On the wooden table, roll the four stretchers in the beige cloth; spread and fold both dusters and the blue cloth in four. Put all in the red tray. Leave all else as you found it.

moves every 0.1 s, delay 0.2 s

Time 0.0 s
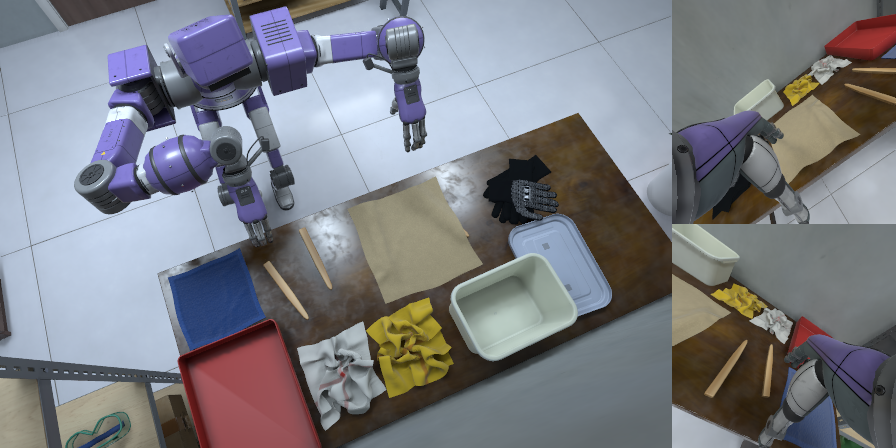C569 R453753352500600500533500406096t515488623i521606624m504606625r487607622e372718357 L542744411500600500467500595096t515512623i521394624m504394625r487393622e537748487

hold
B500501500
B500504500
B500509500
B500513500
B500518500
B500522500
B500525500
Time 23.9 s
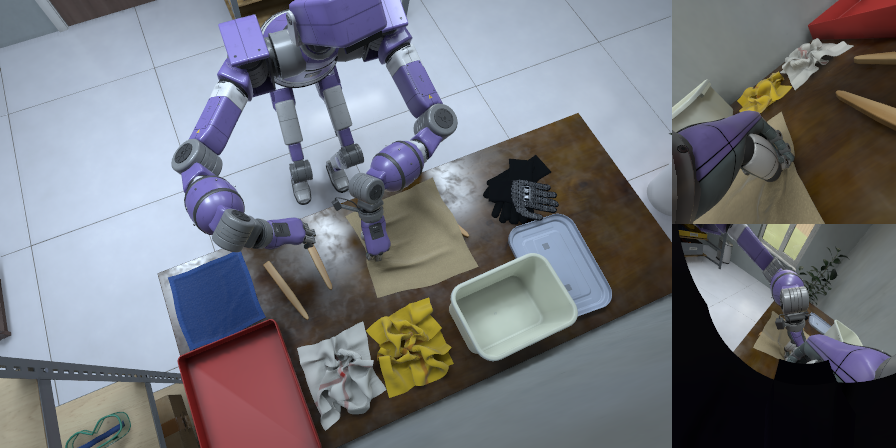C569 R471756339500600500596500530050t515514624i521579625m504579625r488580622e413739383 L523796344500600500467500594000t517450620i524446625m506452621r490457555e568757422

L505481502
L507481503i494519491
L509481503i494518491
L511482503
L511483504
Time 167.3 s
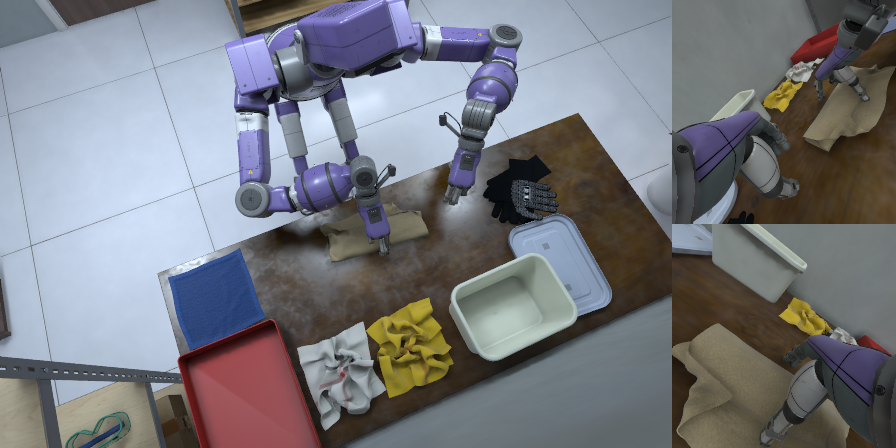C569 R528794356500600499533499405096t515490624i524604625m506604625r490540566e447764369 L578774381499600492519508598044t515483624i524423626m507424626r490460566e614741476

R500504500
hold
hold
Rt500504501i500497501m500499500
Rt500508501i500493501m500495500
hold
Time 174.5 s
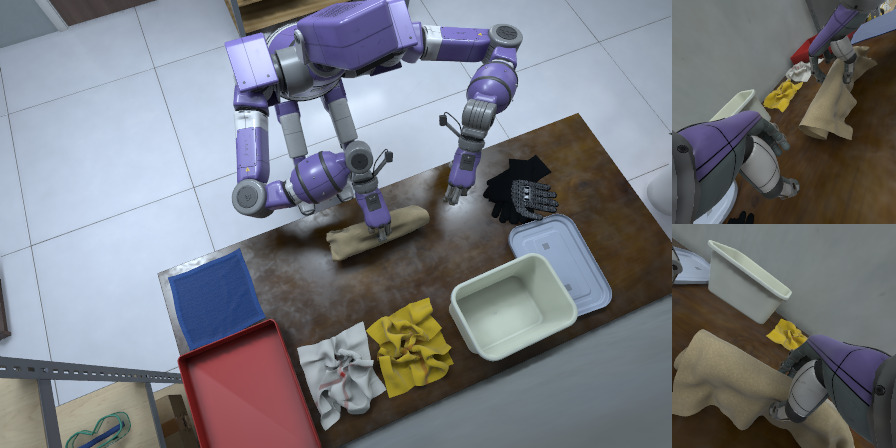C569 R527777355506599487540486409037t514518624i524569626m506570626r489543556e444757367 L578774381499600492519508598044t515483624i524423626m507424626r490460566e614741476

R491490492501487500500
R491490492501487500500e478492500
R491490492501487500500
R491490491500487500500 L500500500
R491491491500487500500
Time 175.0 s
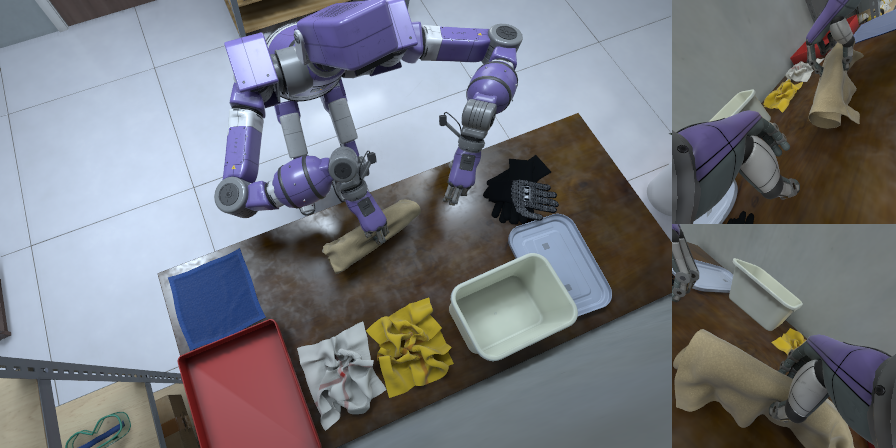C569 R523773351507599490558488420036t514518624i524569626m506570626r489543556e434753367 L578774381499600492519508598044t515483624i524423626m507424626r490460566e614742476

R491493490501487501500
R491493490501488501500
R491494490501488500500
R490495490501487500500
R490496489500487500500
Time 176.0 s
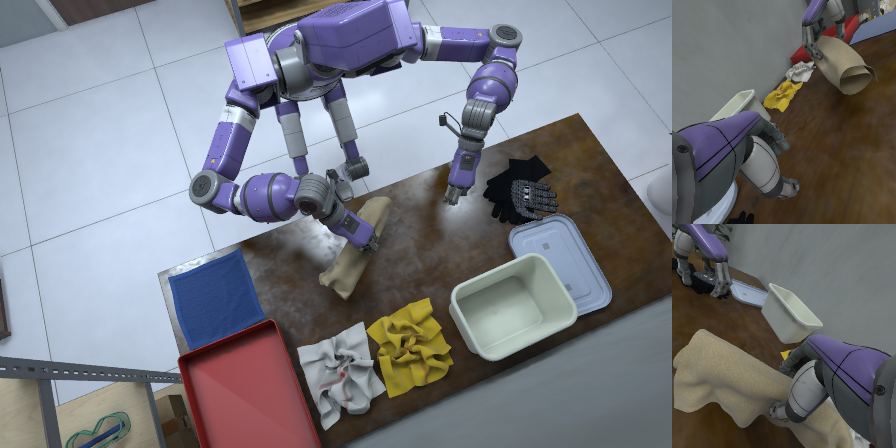C569 R514767341509599495589490455036t514518624i524569626m506570626r489543556e421751370 L578774381499600492519508598044t515483624i524423626m507424626r490460566e614742476

R489496488500487501500
R490497488500487501500
R489496487500487500500
R489497487500487500500
R489497487500487501500e504494498
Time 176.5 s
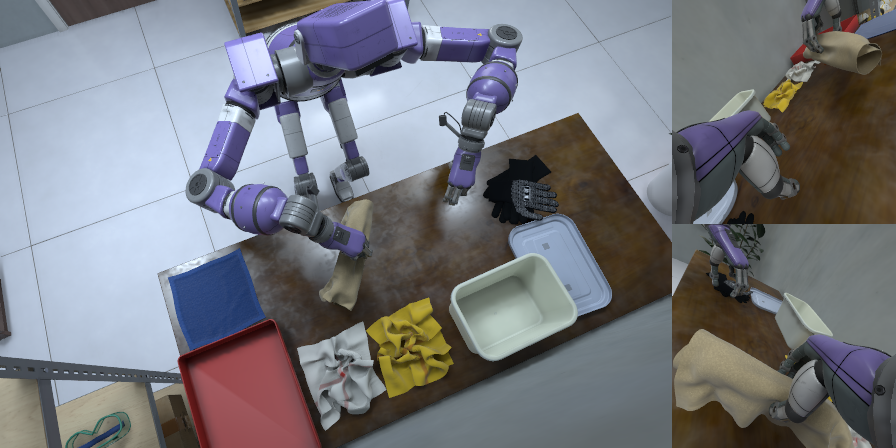C569 R508765335510600498597490477036t514518624i524569626m506570626r489543556e420750369 L578774381499600492519508598044t515483624i524423626m507424626r490460566e614742476

R490497486499487501500e506493497
R489497486499487500500
R488498486500487500500
R488498485500487501500
R489498485500487501500
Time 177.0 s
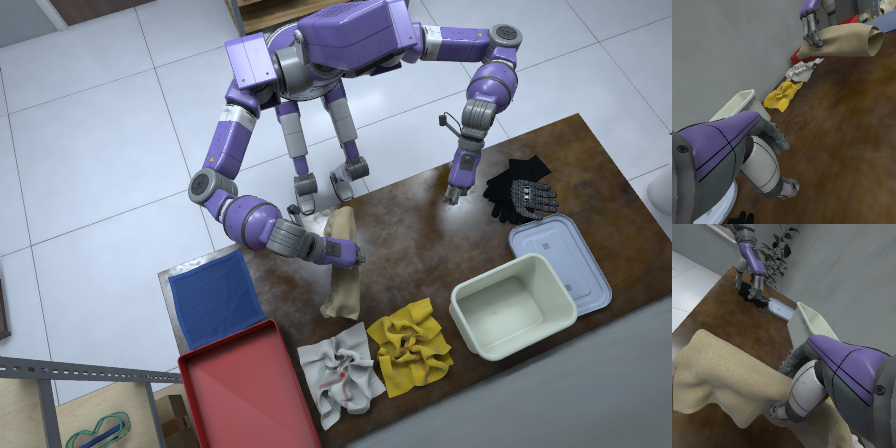C569 R502764327510600499600490500036t514518624i524569626m506570626r489543556e424748368 L578774381499600492519508598044t515483624i524423626m507424626r490460566e614742476

R489497484500487500500
R488498485500488500500
R488498485500487501500
R489499485500487501500
R491500487499490501500
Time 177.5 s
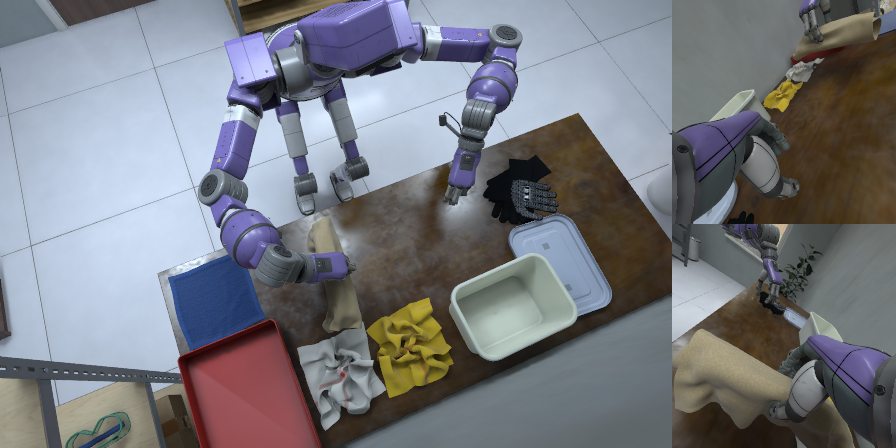C569 R496763319509600502597491523036t514518624i524569626m506570626r489543556e433743365 L578774381499600492519508598044t515483624i524423626m507424626r490460566e614742476

R493500491499493500500
hold
R499499499
R500499500500500501500
hold
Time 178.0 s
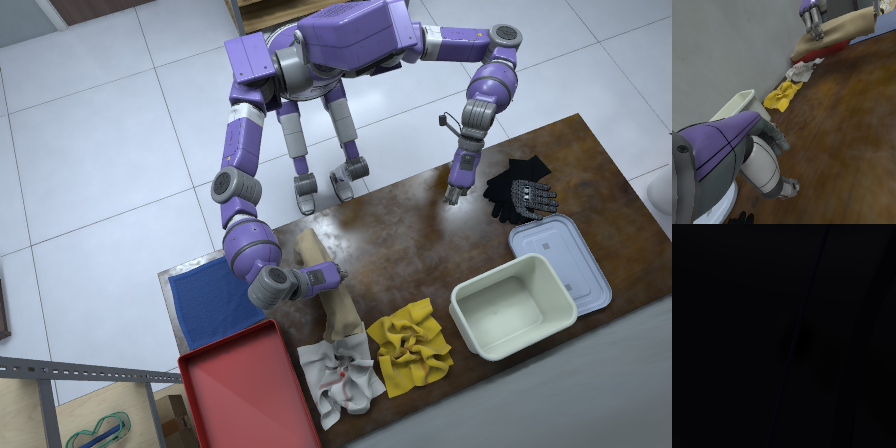C569 R493763315509600503593491536036t514518624i524569626m506570626r489543556e439738364 L578774381499600492519508598044t515483624i524423626m507424626r490460566e614742476

hold
hold
hold
hold
B501499500
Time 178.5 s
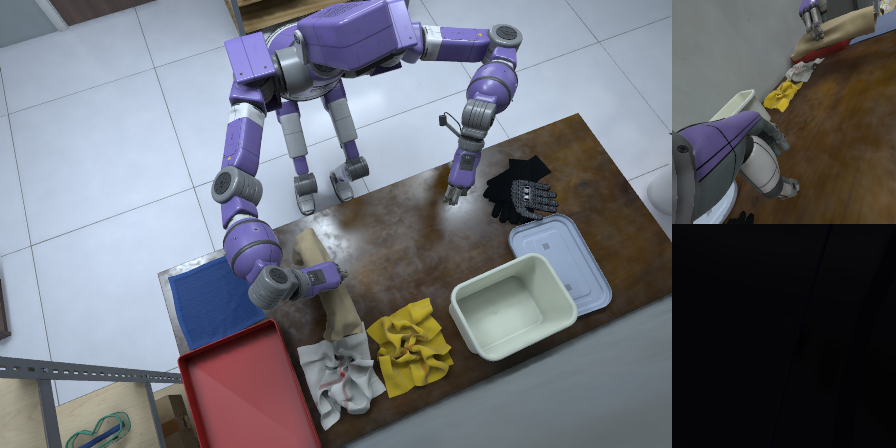C569 R493763315508600503593492536036t514518624i524569626m506570626r489543556e440738364 L578774381499600492519508598044t515483624i524423626m507424626r490460566e614742476

B502497500
B503496500
B503494500
B504494500
B505493500
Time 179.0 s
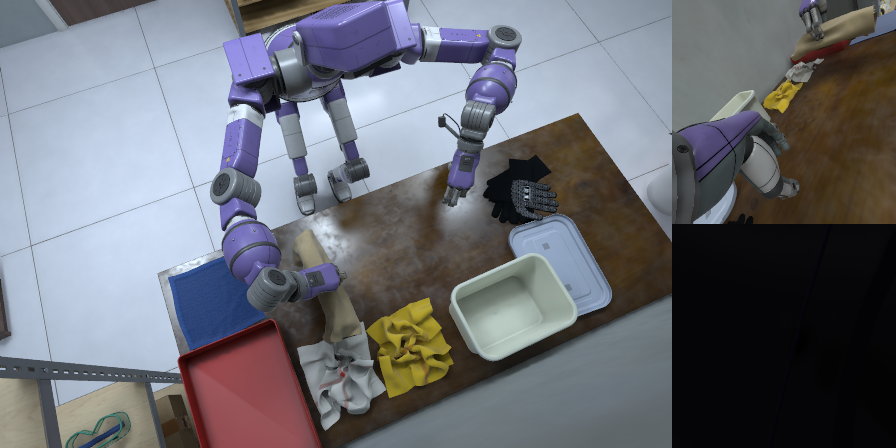C569 R492763313508600503593492536036t514518624i524569626m506570626r489543556e439738363 L577774380499600492519508598044t515483624i524423626m507424626r490460566e613742474

B505492500
B505491500
B506491500
B506491500
B506491500
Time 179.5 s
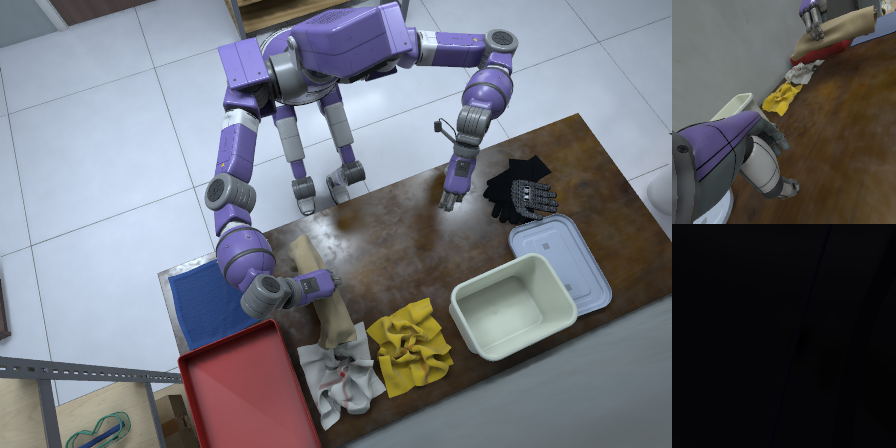C569 R488763309508600503593492536036t514518624i524569626m506570626r489543556e435738359 L574774376499600492519508598044t515483624i524423626m507424626r490460566e610742471

B506492500
B505492500
B505492500
B504493500
B504494500
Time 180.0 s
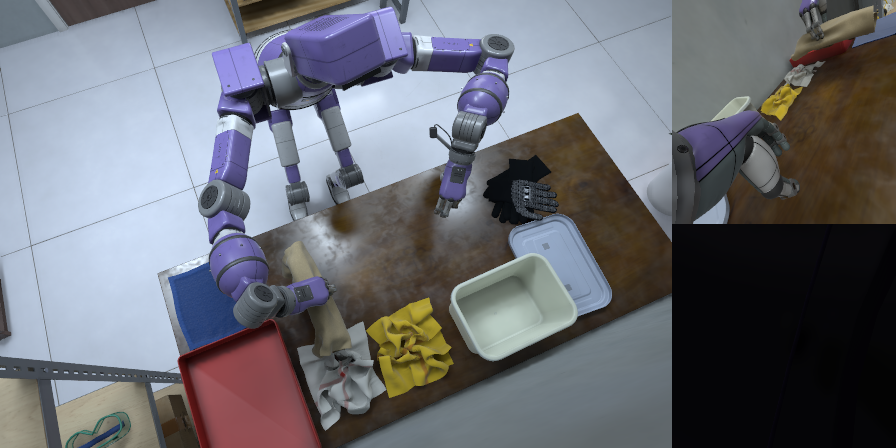C569 R485763305508600503593492536036t514518624i524569626m506570626r489543556e432738355 L571774372499600492519508598044t515483624i524423626m507424626r490460566e607742466

B503496500
B502497500
B501498500
hold
B501499500
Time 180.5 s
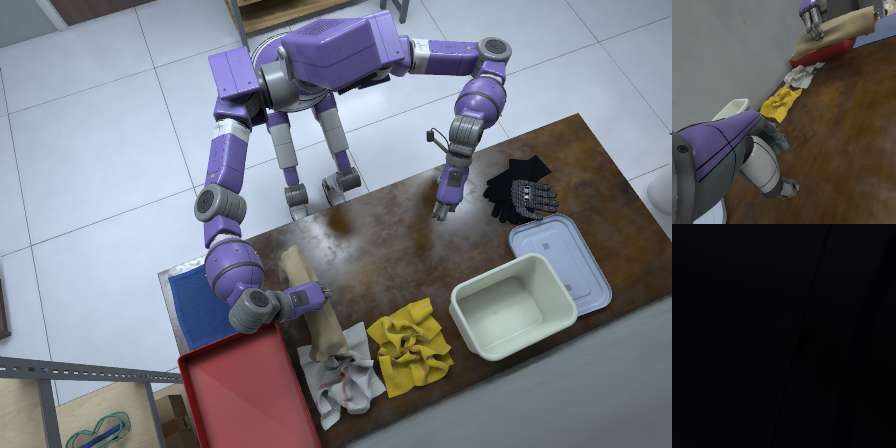C569 R484763303508600503593492536036t514518624i524569626m506570626r489543556e431738353 L569774370499600492519508598044t515483624i524423626m507424626r490460566e605742464

B502498500
B502497500
B503495500
B504494500
B505493500
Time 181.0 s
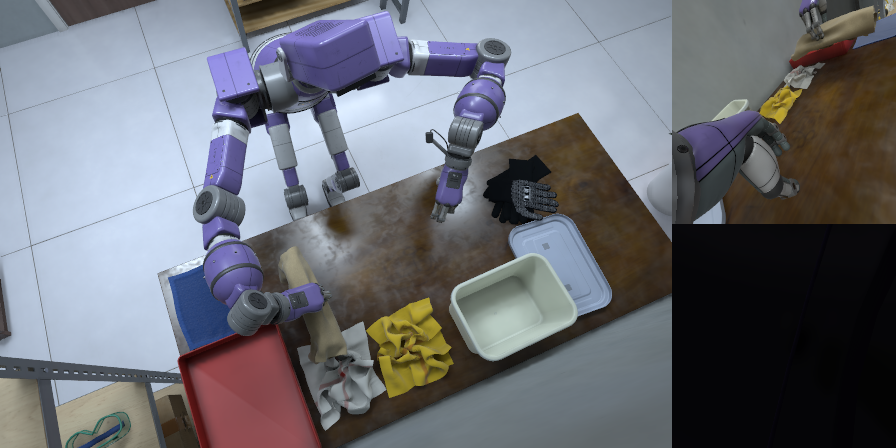C569 R483763302508600503593492536036t514518624i524569626m506570626r489543556e430738352 L568774369499600492519508598044t515483624i524423626m507424626r490460566e604742463

B505493500
B505492500
B505491500
B506491500
B506491500
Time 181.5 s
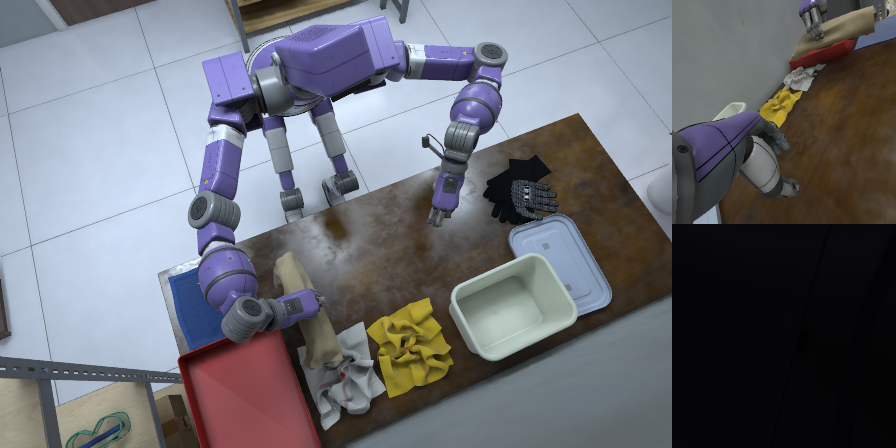C569 R480763298508600503593492536036t514518624i524569626m506570626r489543556e427738348 L565774365499600492519508598044t515483624i524423626m507424626r490460566e601742459

B506491500
B505492500
B505493500
B504493500
B504494500
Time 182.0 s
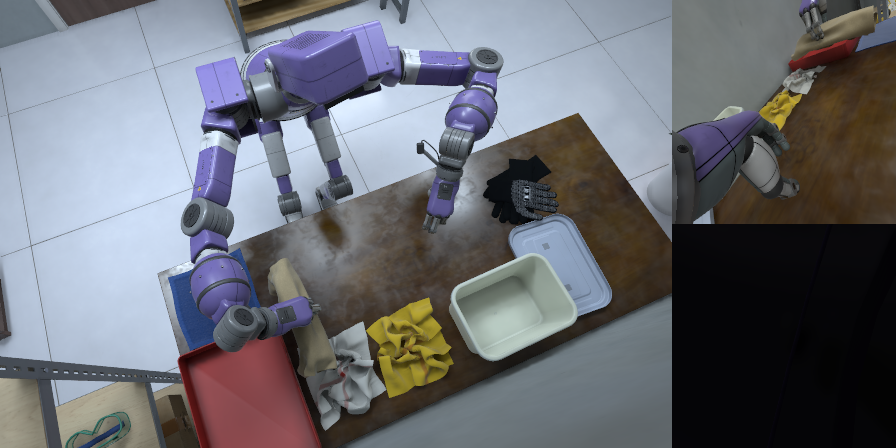C569 R477763294508600503593492536036t514518624i524569626m506570626r489543556e424738344 L562774361499600492519508598044t515483624i524423626m507424626r490460566e598742455

B503495500
B503496500
hold
hold
B500499500
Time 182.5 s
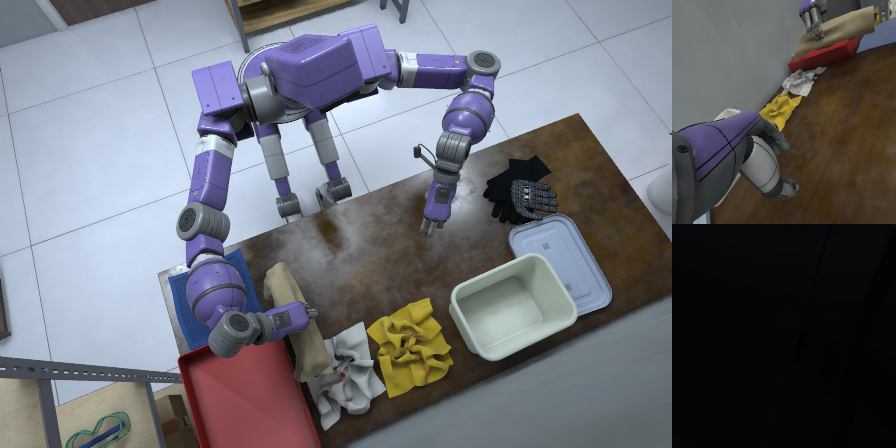C569 R475763291508600503593492536036t514518624i524569626m506570626r489543556e422738341 L560774358499600492519508598044t515483624i524423626m507424626r490460566e596742453

B501498500
B502497500
B503496500
B504494500
B505493500
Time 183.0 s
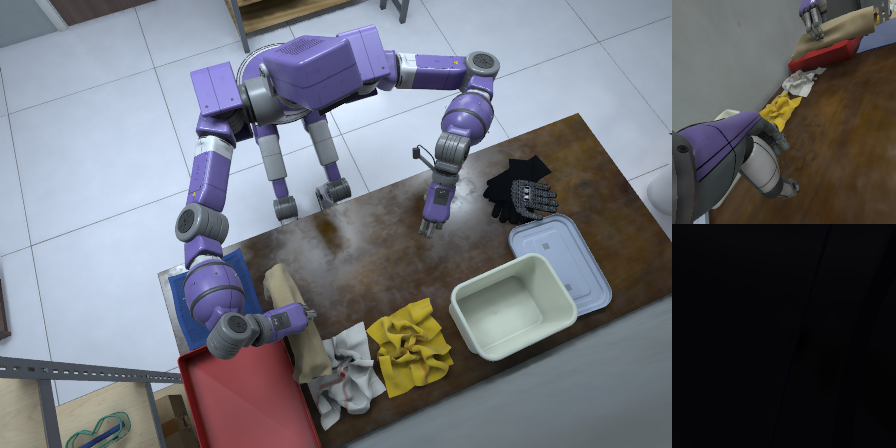C569 R474763291508600503593492536036t514518624i524569626m506570626r489543556e421738340 L559774357499600492519508598044t515483624i524423626m507424626r490460566e595742452

B505492500
B505492500
B505491500
B506491500
B506491500
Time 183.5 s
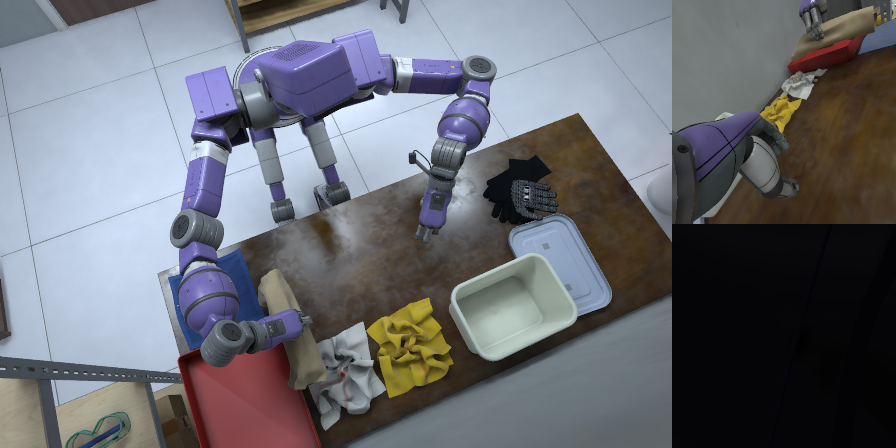C569 R471763286508600503593492536036t514518624i524569626m506570626r489543556e418738337 L556774353499600492519508598044t515483624i524423626m507424626r490460566e593742448

B506491500
B506492500
B505492500
B504493500
B504494500
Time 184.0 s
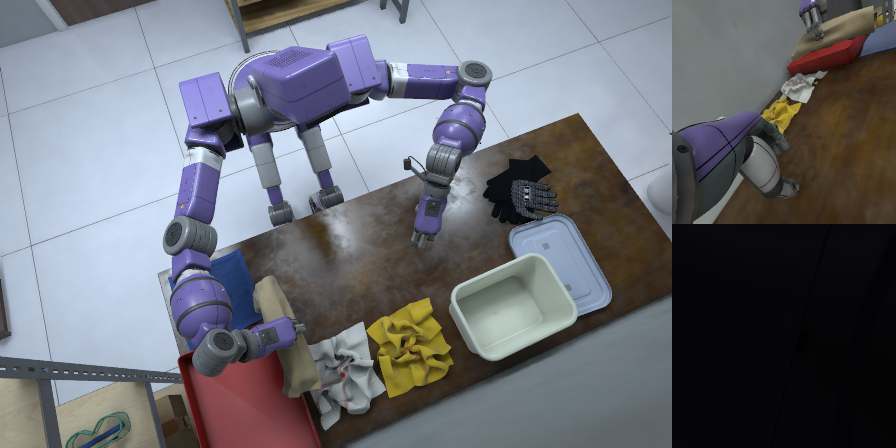C569 R468763282508600503593492536036t514518624i524569626m506570626r489543556e415738332 L553774349499600492519508598044t515483624i524423626m507424626r490460566e589742444

B503496500
B502497500
B501498500
hold
B501499500
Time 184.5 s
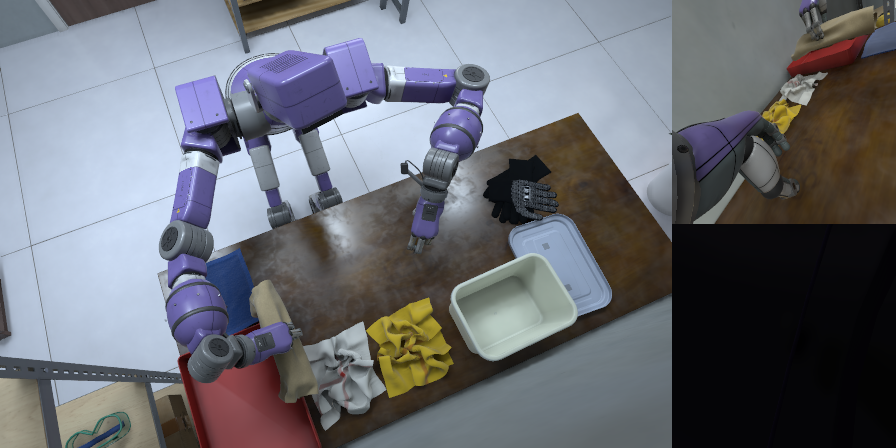C569 R466763280508600503593492536036t514518624i524569626m506570626r489543556e413738330 L552774347499600492519508598044t515483624i524423626m507424626r490460566e588742442

B502498500
B503496500
B503495500
B504494500
B504493500
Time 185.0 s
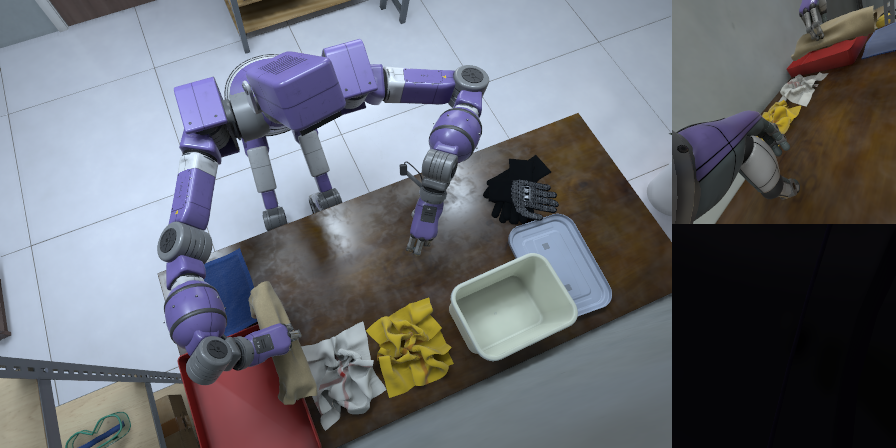C569 R465763279508600503593492536036t514518624i524569626m506570626r489543556e412738329 L550774345499600492519508598044t515483624i524423626m507424626r490460566e587742440

B505492500
B505492500
B506491500
B506491500
B506491500
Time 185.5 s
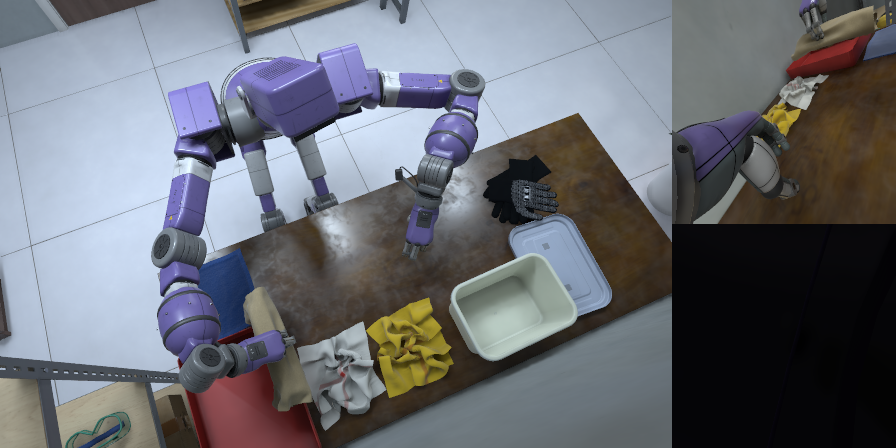C569 R462763275508600503593492536036t514518624i524569626m506570626r489543556e409738325 L548774342499600492519508598044t515483624i524423626m507424626r490460566e584742437

B505492500
B505492500
B505493500
B504494500
B503495500
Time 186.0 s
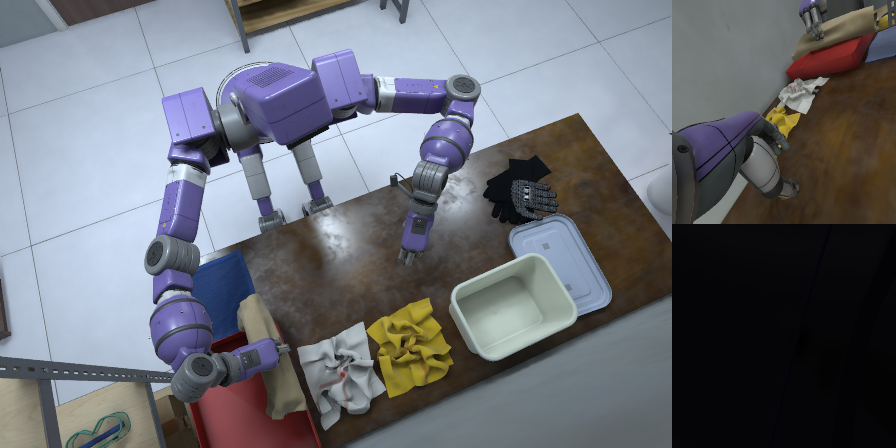C569 R459763271508600503593492536036t514518624i524569626m506570626r489543556e406738321 L544774338499600492519508598044t515483624i524423626m507424626r490460566e580742432

B503496500
B502497500
hold
B500499500
B501498500
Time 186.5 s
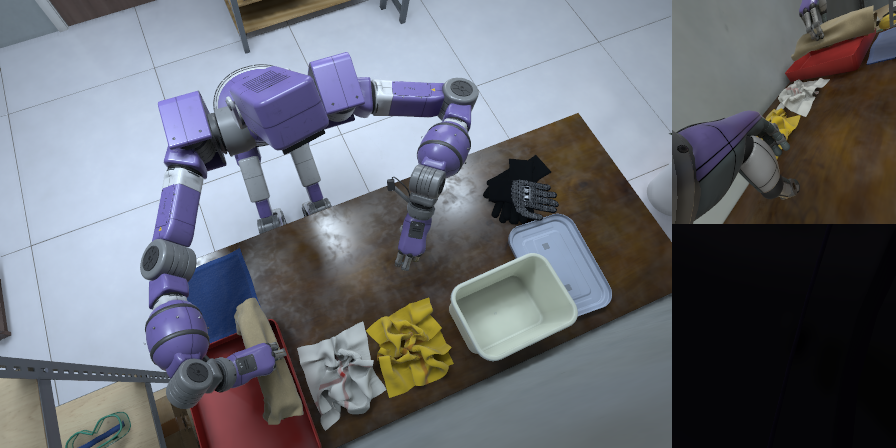C569 R458763269508600503593492536036t514518624i524569626m506570626r489543556e405738319 L543774336499600492519508598044t515483624i524423626m507424626r490460566e579742431

B502497500
B503496500
B504495500
B504493500
B505492500
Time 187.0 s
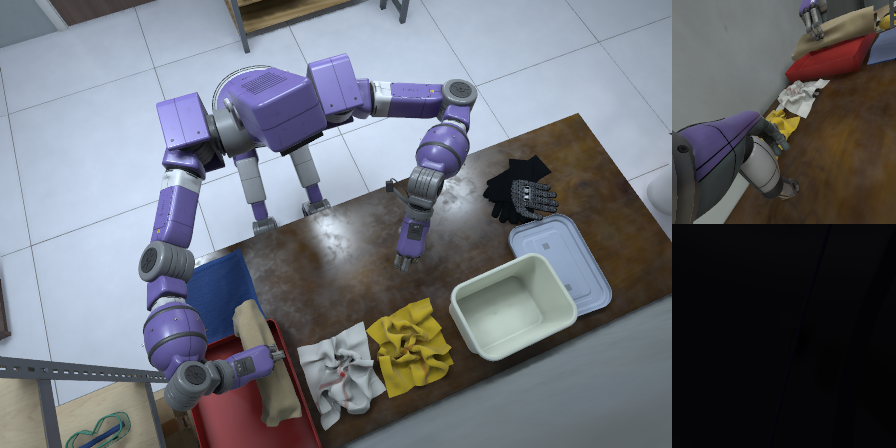C569 R457763268508600503593492536036t514518624i524569626m506570626r489543556e403738317 L542774335499600492519508598044t515483624i524423626m507424626r490460566e578742429

B505492500
B506492500
B506492500
B506491500
B506491500
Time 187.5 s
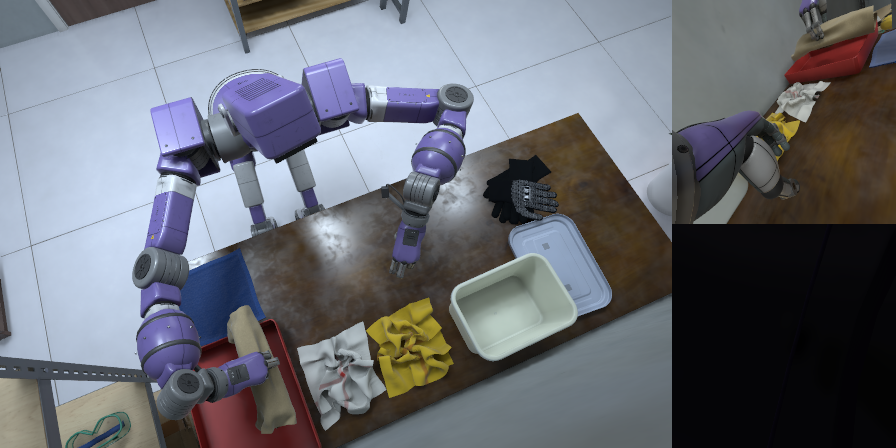C569 R454763264508600503593492536036t514518624i524569626m506570626r489543556e400738313 L539774331499600492519508598044t515483624i524423626m507424626r490460566e575742425

B505491500
B505492500
B504493500
B504494500
B503496500
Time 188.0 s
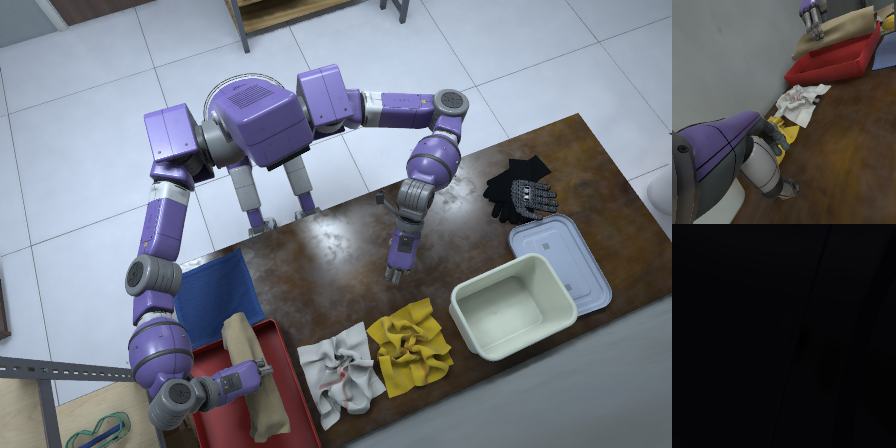C569 R450763259508600503593492536036t514518624i524569626m506570626r489543556e397738309 L535774326499600492519508598044t515483624i524423626m507424626r490460566e572742421

B502497500
hold
B501499500
B501499500
B502498500
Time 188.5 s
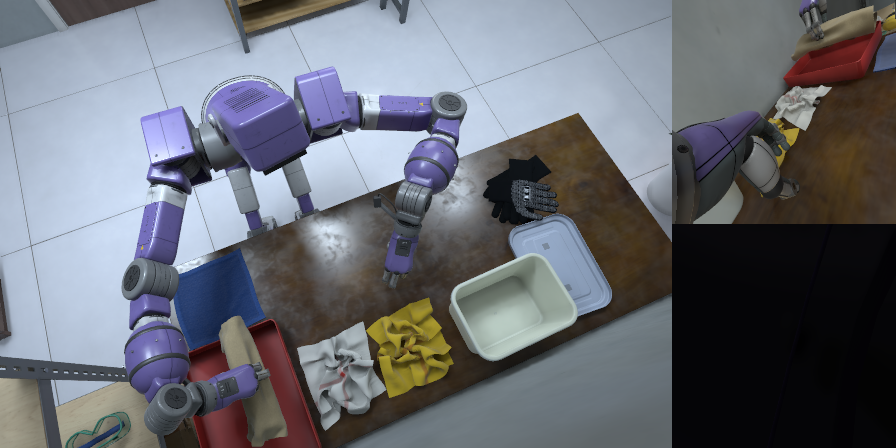C569 R449763259508600503593492536036t514518624i524569626m506570626r489543556e396738308 L534774325499600492519508598044t515483624i524423626m507424626r490460566e571742420

B502496500
B503495500
B504494500
B505493500
B505492500
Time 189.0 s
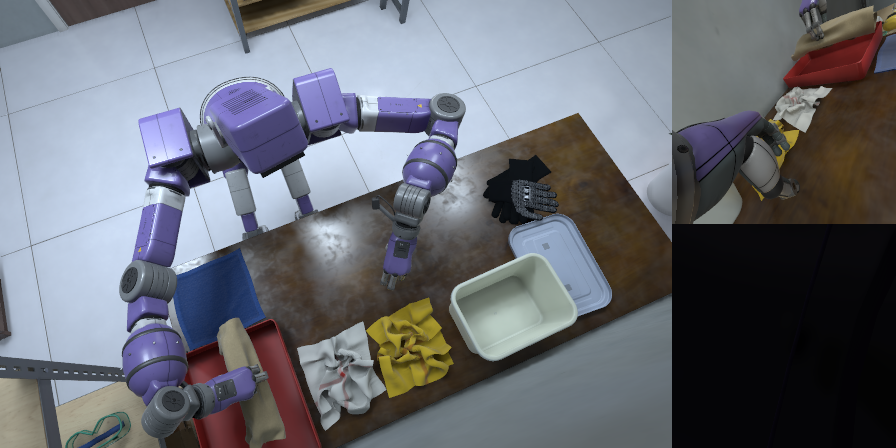C569 R448763257508600503593492536036t514518624i524569626m506570626r489543556e395738306 L533774323499600492519508598044t515483624i524423626m507424626r490460566e569742418

B505492500
B506491500
B506491500
B506491500
B505491500
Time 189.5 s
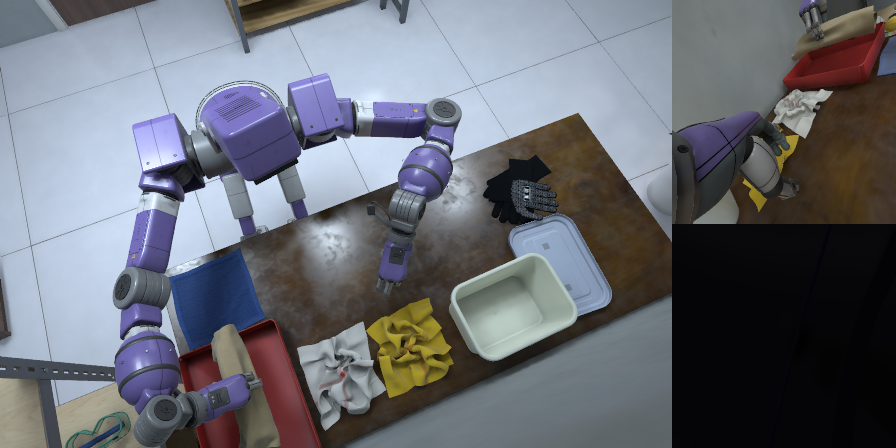C569 R444763252508600503593492536036t514518624i524569626m506570626r489543556e392738302 L529774318499600492519508598044t515483624i524423626m507424626r490460566e566742414

B505491500
B505492500
B505494500
B504495500
B503495500
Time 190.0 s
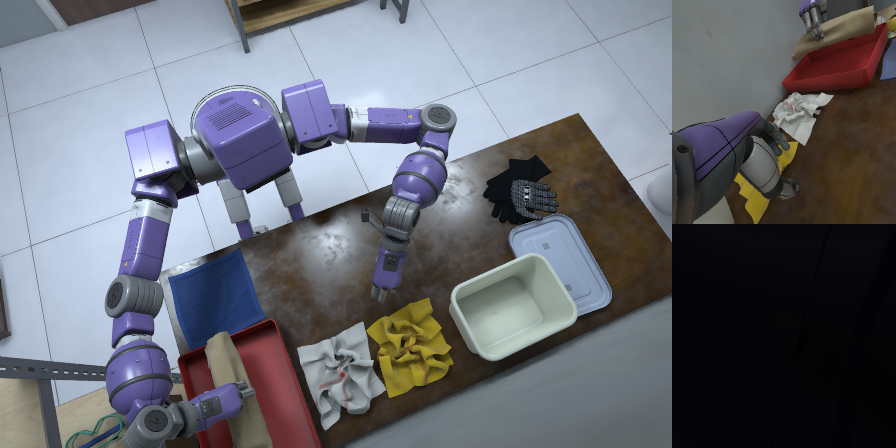C569 R441763248508600503593492536036t514518624i524569626m506570626r489543556e388738298 L527774315499600492519508598044t515483624i524423626m507424626r490460566e563742410

B502496500
hold
B501499500
B502498500
B503496500
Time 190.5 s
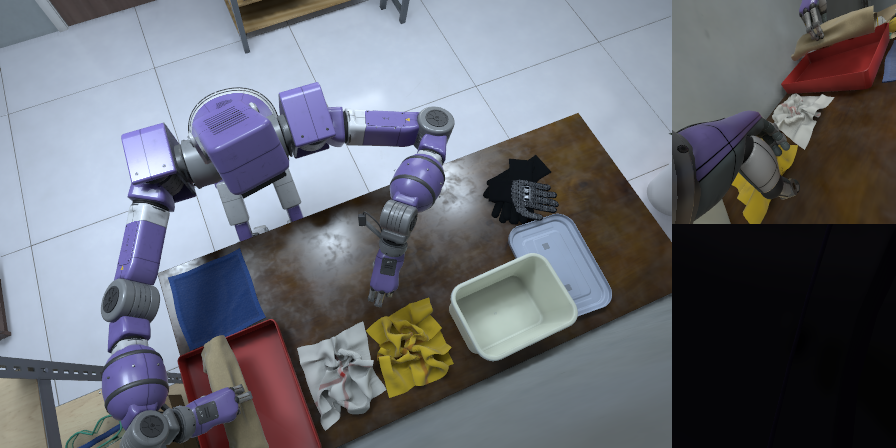C569 R440763247508600503593492536036t514518624i524569626m506570626r489543556e387738297 L526774314499600492519508598044t515483624i524423626m507424626r490460566e562742408

hold
hold
hold
hold
hold
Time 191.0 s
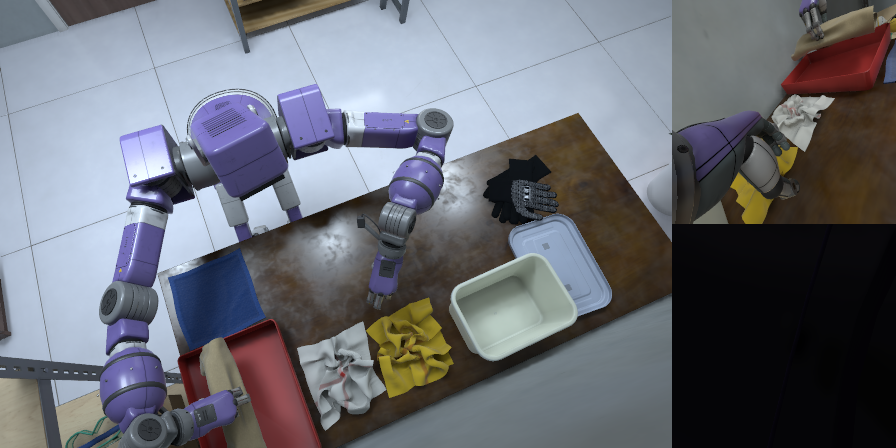C569 R439763246508600503593492536036t514518624i524569626m506570626r489543556e386738296 L525774313499600492519508598044t515483624i524423626m507424626r490460566e561742407

hold
hold
hold
hold
hold
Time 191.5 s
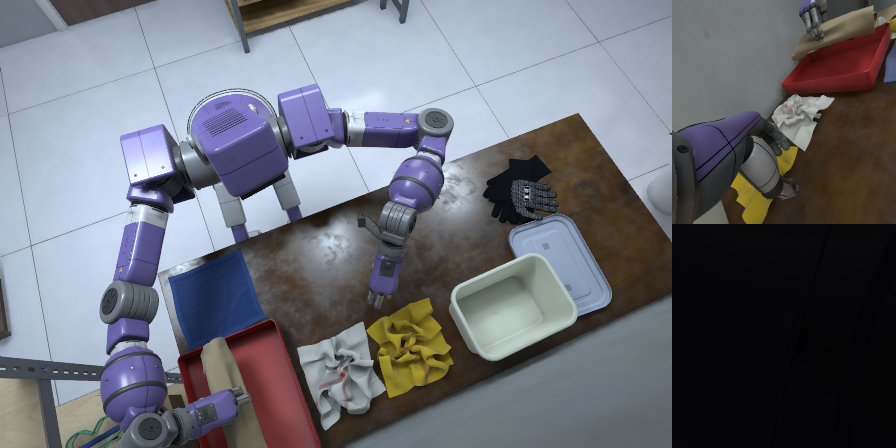C569 R440763246508600503593492536036t514518624i524569626m506570626r489543556e387738296 L525774313499600492519508598044t515483624i524423626m507424626r490460566e561742407

hold
hold
hold
hold
hold
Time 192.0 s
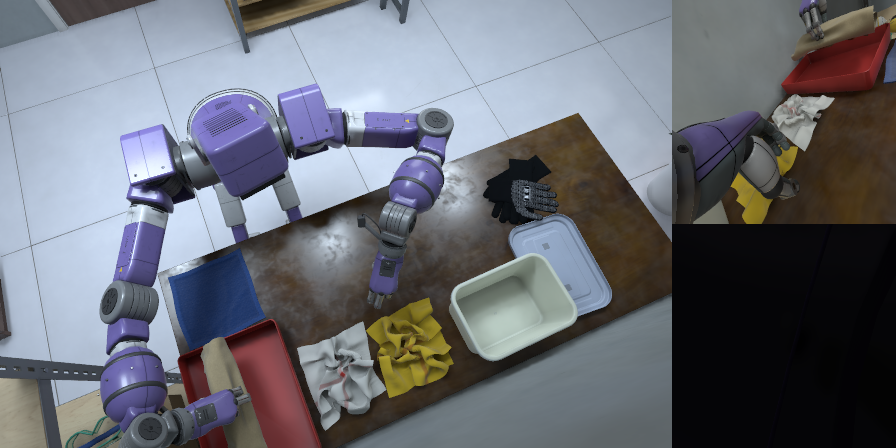C569 R439763246508600503593492536036t514518624i524569626m506570626r489543556e387738296 L525774313499600492519508598044t515483624i524423626m507424626r490460566e561742407

hold
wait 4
R502505500
R505510499
R507516498
R507519497501500499500
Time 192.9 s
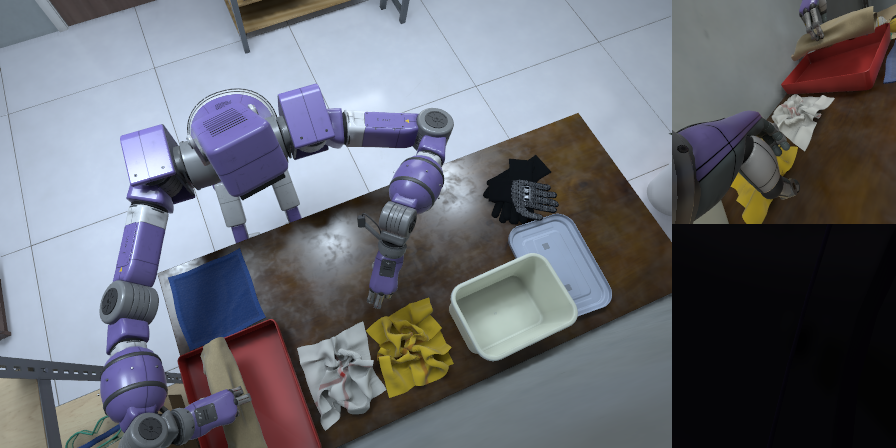C569 R440764246508600503593492536036t514518624i524569626m506570626r489543556e387739296 L525774313499600492519508598044t515483624i524423626m507424626r490460566e561742407

R506520497
R505519497
R503518498500499499500
R501516498
R500513498
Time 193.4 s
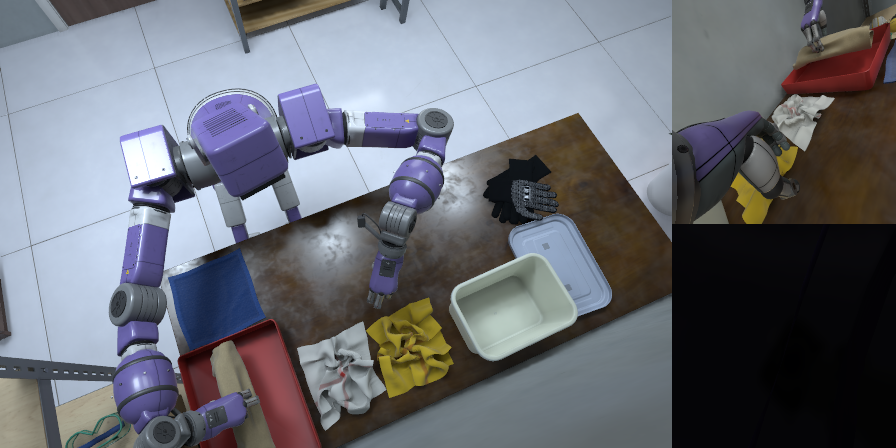C569 R443774244509600504593490536036t514518624i524569626m506570626r489543556e390743296 L525774313499600492519508598044t515483624i524423626m507424626r490460566e561742407

R498513499
R496512499500500499500
R494511498
R492510497
R490509497
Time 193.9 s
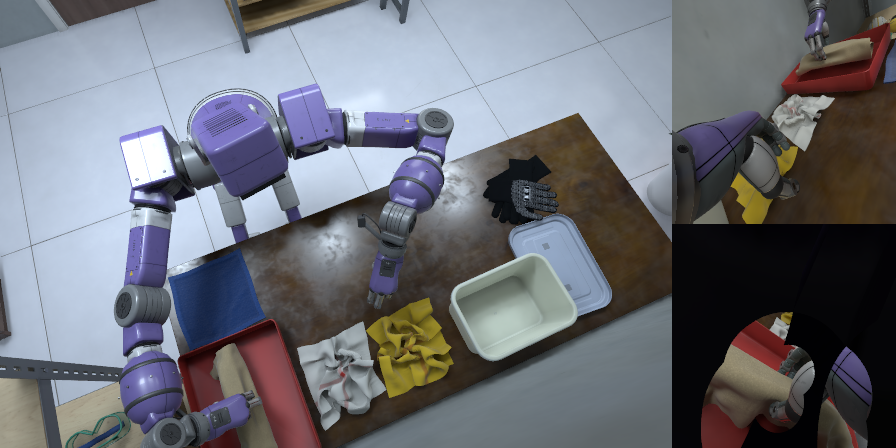C569 R442781244511599504592489537036t514518624i524569626m506570626r489543556e390746296 L525774313499600492519508598044t515483624i524423626m507424626r490460566e561742407

R491506497500500499500
R493503498
R497501499
hold
hold
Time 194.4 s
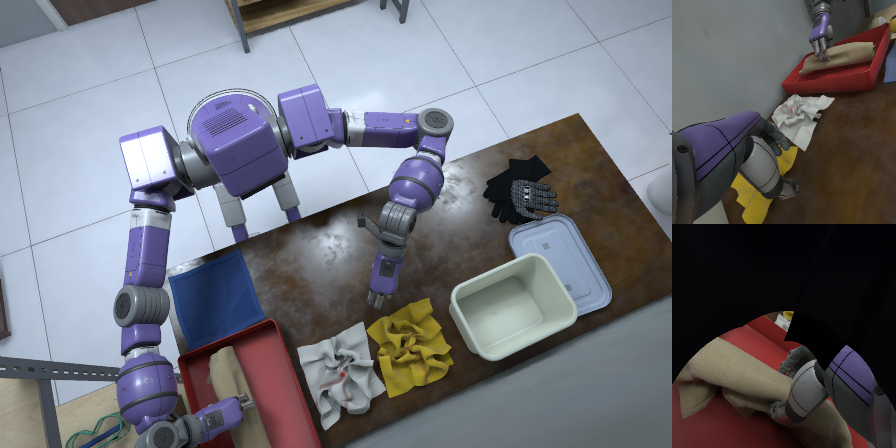C569 R438785242512599504592488537036t514518624i524569626m506570626r489543556e389747296 L525774313499600492519508598044t515483624i524423626m507424626r490460566e561742407

hold
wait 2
R498501499
R497502499501500500500
R496503499
R496503499
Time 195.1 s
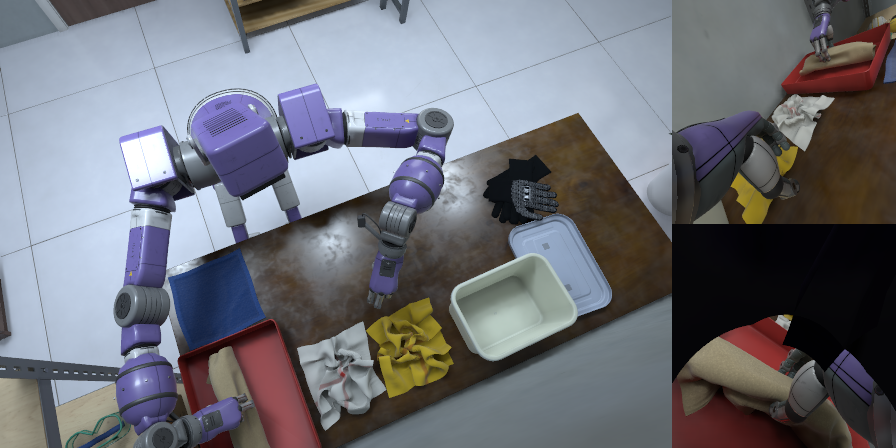C569 R438786242512599504592488537036t514518624i524569626m506570626r489543556e390747296 L525774313499600492519508598044t515483624i524423626m507424626r490460566e561742407

R495503499
R495503498
R495503498
R496503499
R496503499500500499500
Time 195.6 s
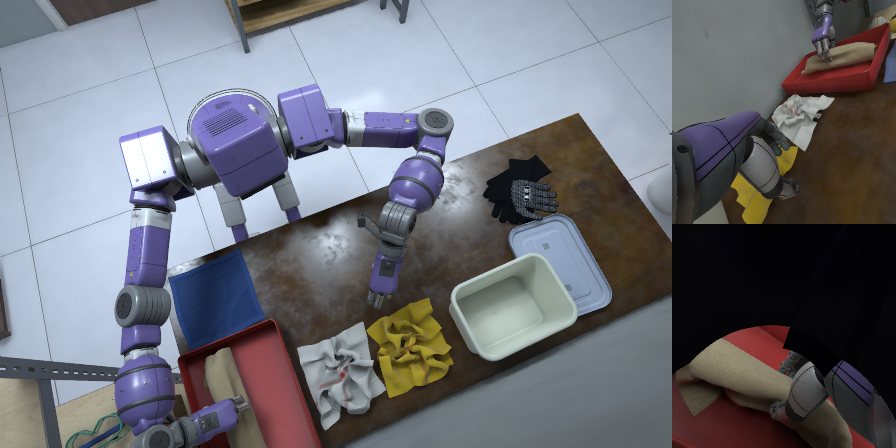C569 R435787241512599505592487537036t514518624i524569626m506570626r489543556e390746296 L525774313499600492519508598044t515483624i524423626m507424626r490460566e561742407

R496503499
R496503498
R496503498
R496503499
R496504499
